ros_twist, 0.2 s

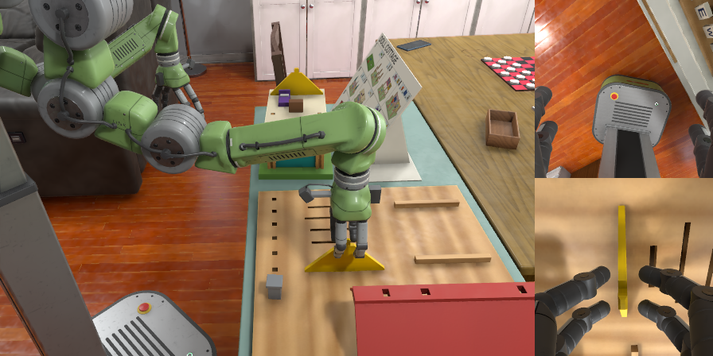R 326 -527 86, 0 0 -100, 71 71 0, 25, tips 19 -20 147, 18 22 146, -18 21 146, -18 -22 146. L 400 123 128, 0 0 -100, 17 -98 0, 126, tips 18 74 147, 18 -74 147, -18 -74 147, -18 74 147. Base. Camera -201 -877 679, 56 60 -57, 71 -71 -4

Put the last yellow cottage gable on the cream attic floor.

right_twist: {linear: {x: 0.002, y: 0.000, z: -0.023}, angular: {x: 0.00, y: 0.00, z: 0.00}}
right_gripper: {position: 0.017}
right_thumb: {thumb_x: 0.000, thumb_y: 0.017, thumb_z: 0.000}
right_index: {index_x: 0.000, index_y: -0.017, index_z: 0.000}
right_middle: {middle_x: 0.000, middle_y: -0.016, middle_z: 0.000}
right_ring: {ring_x: 0.000, ring_y: 0.017, ring_z: 0.000}
left_twist: {linear: {x: 0.000, y: 0.000, z: 0.000}, angular: {x: 0.00, y: 0.00, z: 0.00}}
left_gripper: {position: 0.126}
left_thumb: {thumb_x: 0.000, thumb_y: 0.000, thumb_z: 0.000}
left_index: {index_x: 0.000, index_y: 0.000, index_z: 0.000}
left_middle: {middle_x: 0.000, middle_y: 0.000, middle_z: 0.000}
left_ring: {ring_x: 0.000, ring_y: 0.000, ring_z: 0.000}
cmd_vel: {linear: {x: 0.000, y: 0.000}, angular: {z: 0.00}}
